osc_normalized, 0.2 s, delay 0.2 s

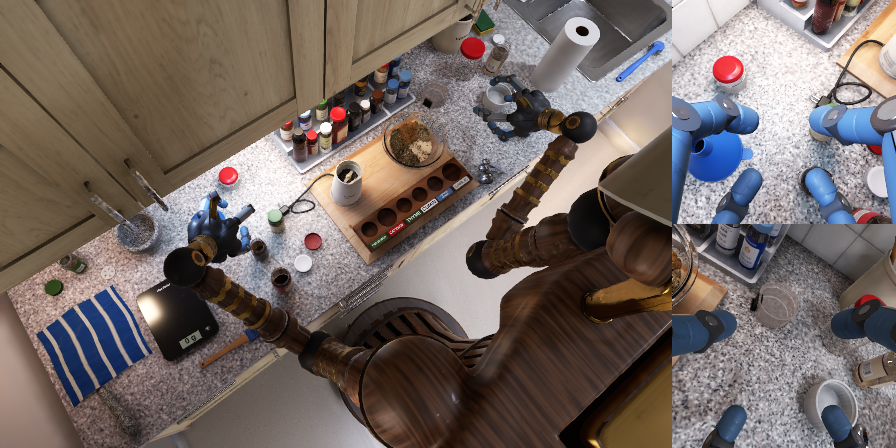R 502 -560 187, 81 1 -59, -13 -97 -20, 109, tips 0 -65 179, 64 0 179, 0 64 179, -64 0 179. L 634 279 232, 43 -52 -74, -19 -85 49, 63, tips 0 42 178, 41 0 177, 0 -41 177, -41 0 177. Base. Camera 171 337 1333, 25 -23 -94, -60 -80 3

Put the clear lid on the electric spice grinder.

[0.146, 0.063, -0.072, 0.173, 0.061, -0.125, -0.12, 0.000, 0.000, 0.000, 0.000, 0.000, 0.000, 0.000, 0.000, 0.000, 0.000, 0.000, 0.000, 0.011, -0.074, -0.062, 0.102, 0.058, -0.017, 0.31, 0.000, 0.027, 0.009, 0.041, 0.000, 0.018, 0.000, -0.041, 0.018, -0.041, 0.000, 0.018, 0.000, 0.000, 0.000]
